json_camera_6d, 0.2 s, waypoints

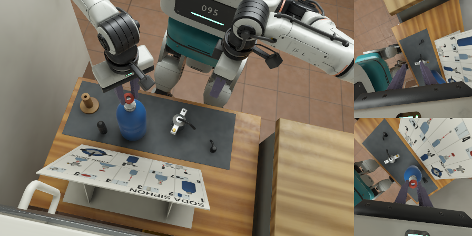R -133 -58 740, -10 37 92, -85 45 -27, 28. L 116 -92 760, -10 38 92, -42 82 -38, 48. Base. Camera 931, 10 -38 -92
{"right": {"position": [-0.133, -0.058, 0.740], "rotation": [0.519, 0.810, -0.273, -0.849, 0.452, -0.274], "gripper": 0.028}, "left": {"position": [0.116, -0.092, 0.760], "rotation": [0.902, 0.424, -0.080, -0.421, 0.824, -0.379], "gripper": 0.048}, "base": [0.000, 0.000, 0.000]}

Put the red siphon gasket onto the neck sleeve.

{"right": {"position": [-0.132, -0.054, 0.750], "rotation": [0.520, 0.808, -0.277, -0.849, 0.454, -0.271], "gripper": 0.026}, "left": {"position": [0.116, -0.092, 0.759], "rotation": [0.902, 0.425, -0.079, -0.421, 0.824, -0.379], "gripper": 0.048}, "base": [0.000, 0.000, 0.000]}
